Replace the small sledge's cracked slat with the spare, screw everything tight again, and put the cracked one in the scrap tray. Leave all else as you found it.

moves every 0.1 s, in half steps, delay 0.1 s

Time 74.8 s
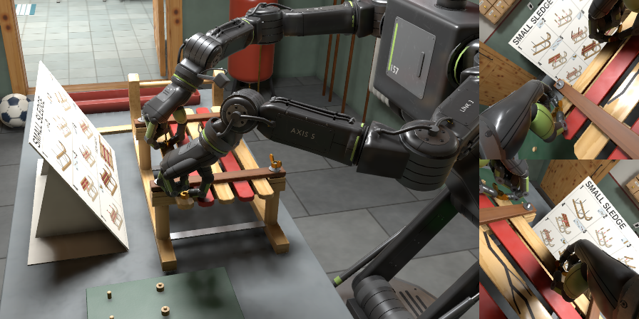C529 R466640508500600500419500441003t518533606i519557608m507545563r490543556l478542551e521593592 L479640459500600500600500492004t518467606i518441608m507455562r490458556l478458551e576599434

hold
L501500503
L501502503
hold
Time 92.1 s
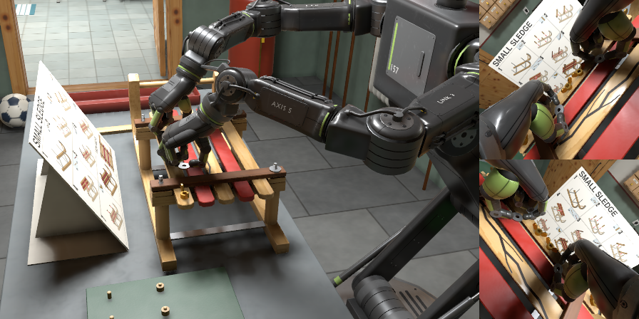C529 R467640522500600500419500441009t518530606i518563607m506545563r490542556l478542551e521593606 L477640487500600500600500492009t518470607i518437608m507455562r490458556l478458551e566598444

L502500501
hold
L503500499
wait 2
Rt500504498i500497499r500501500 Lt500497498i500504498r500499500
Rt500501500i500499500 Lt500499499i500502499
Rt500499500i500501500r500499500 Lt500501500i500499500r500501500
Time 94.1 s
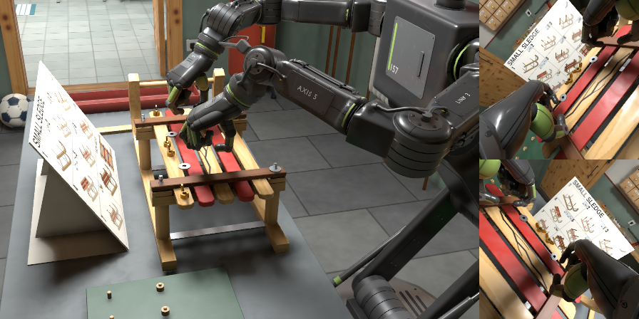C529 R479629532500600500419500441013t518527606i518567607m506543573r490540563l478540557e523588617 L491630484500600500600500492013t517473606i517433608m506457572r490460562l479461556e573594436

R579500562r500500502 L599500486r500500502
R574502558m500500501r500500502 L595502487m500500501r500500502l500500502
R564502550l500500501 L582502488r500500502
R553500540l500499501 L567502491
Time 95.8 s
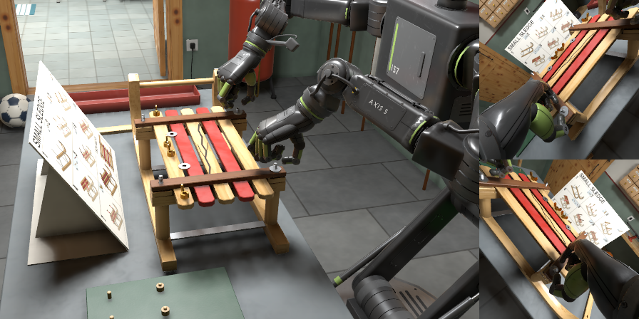C529 R505636550500600500419500441013t518527606i518567607m506543574r490540566l479539559e534592642 L523636482500600500600500492013t517473606i517433608m506457574r490460566l479461559e595597421

R504516500 L504518501
hold
R502500501
Ri499500501 L502500501
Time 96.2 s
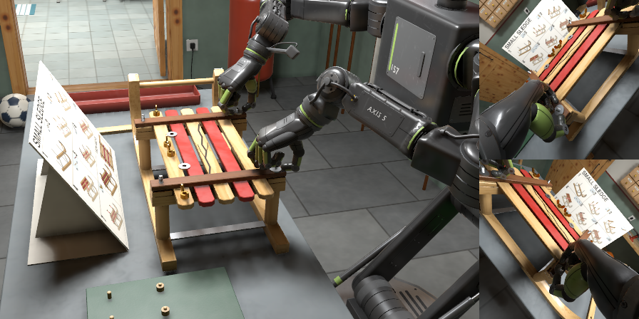C529 R505638550500600500419500441013t518527606i518567607m506543574r490540566l479539559e534592642 L523638483500600499600500492013t517473606i517433607m506457574r490460566l479461559e595598421

hold
Ri499501501
hold
Rt500505500i500496501 Lt500495500i500504501
hold
Ri501495500 Li500505501
Rt500498500i501495500 Lt500502500i500505500
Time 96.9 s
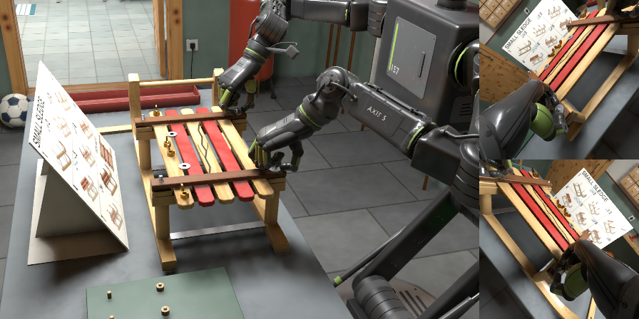C529 R505638550500600500419500441008t518529607i518563608m506543574r490540566l479539559e534592642 L523638483500600499600500492009t517470607i518436608m506457574r490460566l479461559e595598421

Rt500499499i500499499 Li500501500
Rt500502498i500497498m500500498r500500499l500500499 Lt501499498i501502498m500500499r500500499
Rt500506498i500496498m500500497r500500497l501500497 Lt501496498i501503498m500500497r500500497l500499498
Rm500500497 Ll501500497
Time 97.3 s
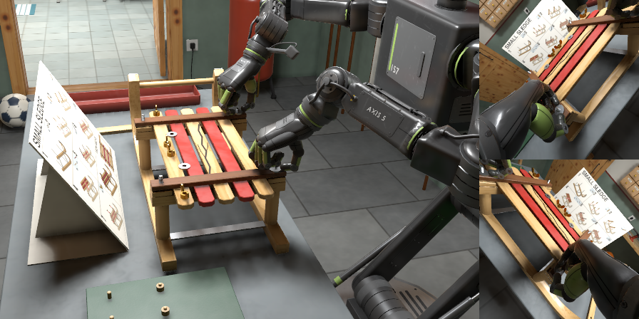C529 R505638550500600500419500441009t518529606i518562607m507543573r490540565l478539559e534592642 L523638483500600499600500492009t517471606i518438607m506457574r490460565l479461559e595598421

Rm500500497r500500497l501501497 Lt500496499i500505499m500500497r500500497l501499497
Ri501495498m500500497r500500497l501501497 Lm500500497r500500497l501499498
Rm500500497 Lt500495498i501506498m500500497l500500498
Rm500500497r500500497l500500498 Lm500500497r500500497l500500498
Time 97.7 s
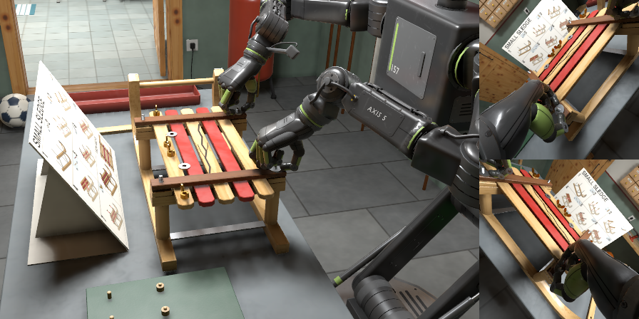C529 R505638550500600500419500441008t518530607i518563608m507544569r490540561l479540554e534592642 L523638483500600499600500492008t518470607i518437608m506457569r490460561l479460555e595598421

hold
R502498501m500500497r500501497l500500498 Lm500500497r500500497l500499498
R502496501 L502496501
R502492501m500500497r500501498l500501499 L502492501m500500497r499499498l500499498
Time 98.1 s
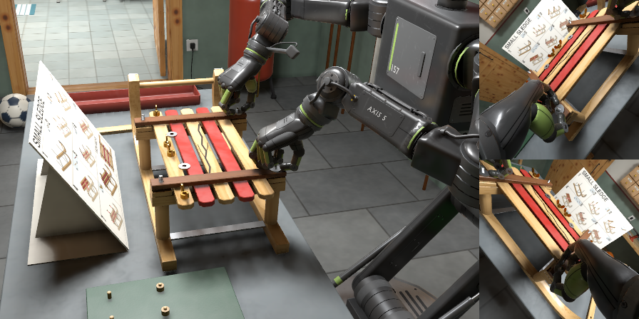C529 R505638550500600500419500441008t518530607i518563608m507544566r490541558l479540553e534592642 L523638483500600499600500492008t518470607i518437608m506457566r491460558l479460553e595598421

R502488501 L502488501
R502484501 L502486501
R502484501m500501499r499501499l500501499 L502484501m500499499r500499499l500499499
R503484499 L502484501
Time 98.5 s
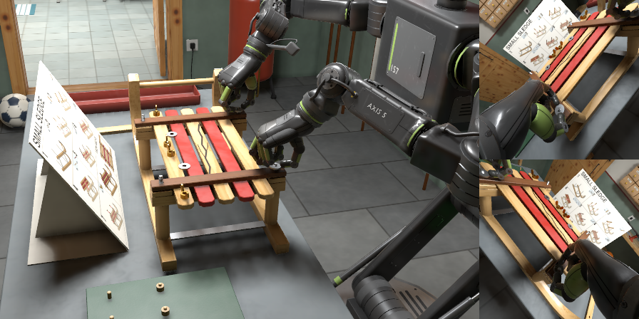C529 R505636550500600500419500441008t518530607i518563608m507544563r490541557l478541552e534591642 L523636483500600499600500492008t518470607i518437608m506457564r490459557l478459551e595598421

R503484499 L502484501
R498482499 L497482501m500499499r500498499e496484499
R493478497 L491478501e490484503
R477480487500504500500 L475480499500496500500
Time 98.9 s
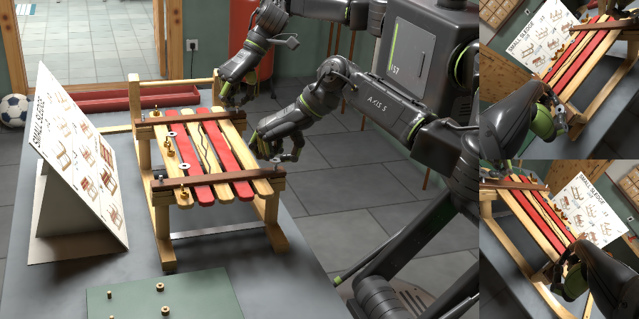C529 R505632550500600500419500441009t518530607i518563608m507545563r490542556l478542551e533590641 L522633483500600499600500492009t518470607i518437608m506455563r490457556l478458551e594595421

R455490477500508500500 L451488499500492500500
R434498464500510500500 L426498498500490500500
R418500456500512500500 L406502499500488500500
R413500454500514500500 L400500498500486500500
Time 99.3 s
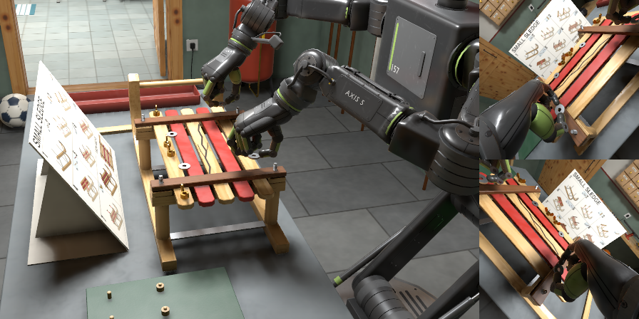C529 R490631542501600500415501447009t518530607i518563608m507545563r490542556l478542551e527589630 L506631482501600500600499499009t518470607i518437608m506455562r490457556l478458551e583595427

R413500454499514502500e471496425 L400498498499486502500
R419500459499514502500e476494429 L406500499499486502500e445494550
R428502464499512502500e483498433 L419502499499488502500e449492549
R444512472500510504500 L437512497499490502500
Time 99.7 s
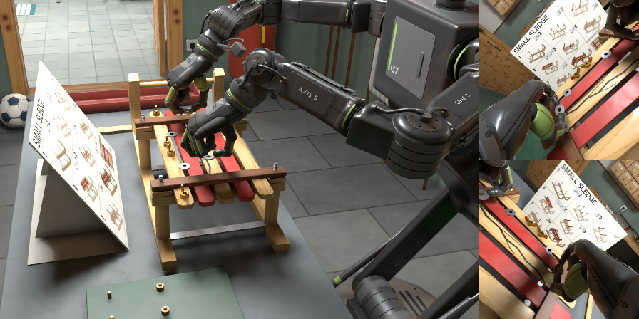C529 R474631533502600500411501455009t518530607i518563608m507545563r490542556l478542551e523588618 L487632481501600500600499508009t518470607i518437608m506455562r490457556l478458551e573595436

R464528482 L458528497
R481536493499504502500 L480536497500496504500
R492536499 L494534498
R499526502 L501526498
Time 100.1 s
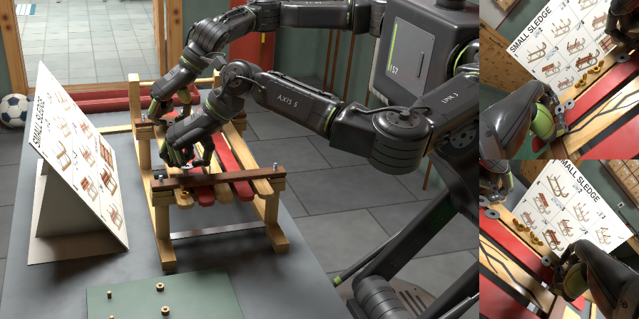C529 R466639529501600500409501459009t518530607i518563608m507545563r490542556l478542551e522592610 L479639481500600500599500512009t518470607i518437608m506455562r490457556l478458551e568598442

hold
hold
L503500499
hold
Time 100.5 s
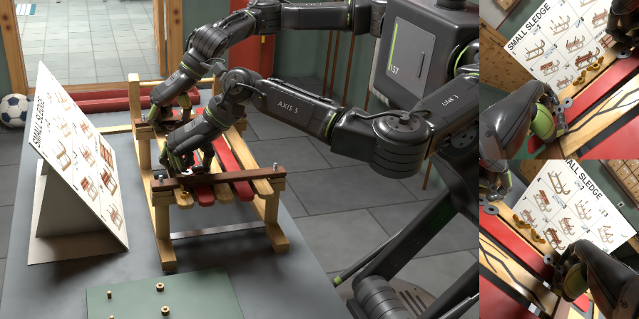C529 R466640530500600500409500459009t518530607i518563608m507545563r490542556l478542551e522593610 L479640480499600500599501512009t518470607i518437608m506455562r490457556l478458551e568598442

Rt500502499i500497499 Lt499498499i500503499
Rt499500500i500499500 Lt499500500i500501500
Rt500498500i500502500 Lt500502500i500498500
Rt500495500i500505500 Lt500505500i500495500
Rt499490501i499511500m500499503r500499502l500499501 Lt500510501i499489500m500501503r500501502l500501501
